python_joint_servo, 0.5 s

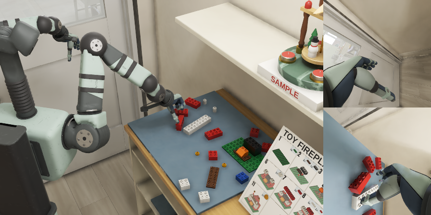R joints 152 -8 -54 134 -36 14 -43, 400 -432 75, 2 -42 -91, 100 4 1, 49, tips 13 -4 104, 13 79 107, 5 37 62, -8 34 56. L joints 155 10 53 93 57 -26 -8, 516 59 234, 0 0 -100, -100 0 0, 81, tips 13 10 103, 18 -89 104, 3 -89 105, -11 -90 102. Torso joints 648. Base. Camera -806 -761 1063, 75 25 -61, 28 -96 -5
right.servo_j([2.646, -0.140, -0.946, 2.345, -0.624, 0.247, -0.742])
right.gripper.move(0.049)
right.move_thumb(0.013, -0.004, 0.104)
right.move_index(0.013, 0.079, 0.107)
right.move_middle(0.005, 0.037, 0.062)
right.move_ring(-0.008, 0.034, 0.056)
left.servo_j([2.705, 0.171, 0.922, 1.628, 0.989, -0.449, -0.140])
left.gripper.move(0.081)
left.move_thumb(0.013, 0.010, 0.103)
left.move_index(0.018, -0.089, 0.104)
left.move_middle(0.003, -0.089, 0.105)
left.move_ring(-0.011, -0.090, 0.102)
torso.move(0.648)
base.move(0.000, 0.000, 0.000)

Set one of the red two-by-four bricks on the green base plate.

right.servo_j([2.607, -0.114, -0.926, 2.351, -0.619, 0.304, -0.749])
right.gripper.move(0.050)
right.move_index(0.013, 0.083, 0.105)
right.move_middle(0.005, 0.037, 0.063)
